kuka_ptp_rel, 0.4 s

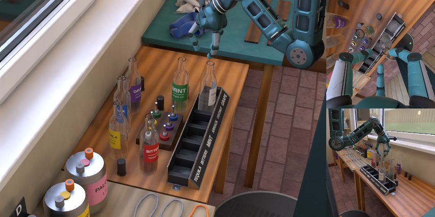R joints 10 -14 140 17 -84 159, 346 -13 274, 8 0 -100, -96 -26 -7, 44, tips 0 -30 152, 27 16 152, -26 15 153. Torso joints 802. Base. Camera -208 1405 1174, 36 -71 -60, -88 -46 3

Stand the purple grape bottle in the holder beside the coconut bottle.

PTP_REL {A1 2.51, A2 0.89, A3 -0.67, A4 11.48, A5 -1.07, A6 -16.01}
GRIP(44.3)
